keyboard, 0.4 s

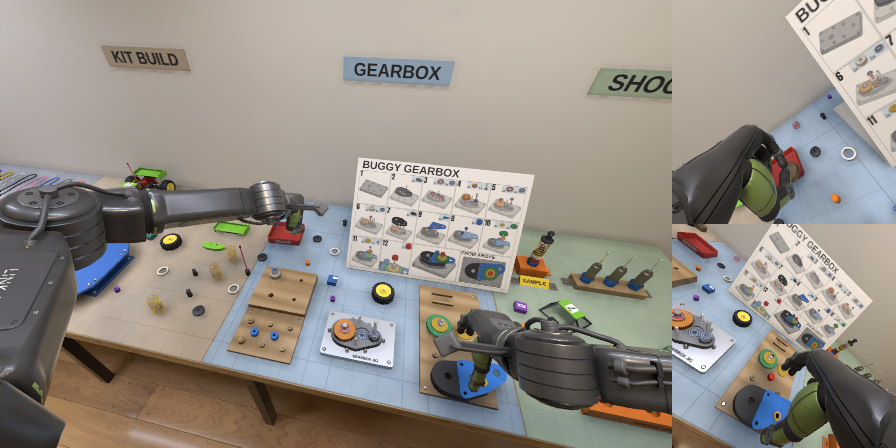R 235 510 240, 0 100 -1, 20 1 98, 84, tips 15 -3 125, 24 96 125, 6 97 125, -10 40 66, -21 39 60. L -101 508 583, 2 99 15, -13 15 -98, 0, tips 17 -36 106, 19 -53 108, 7 -45 62, -10 -43 56, -22 -42 51. Base. Camera 627, 0 65 76, 100 0 0

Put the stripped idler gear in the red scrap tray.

L> a40 f8 w64 i1 q11 l1
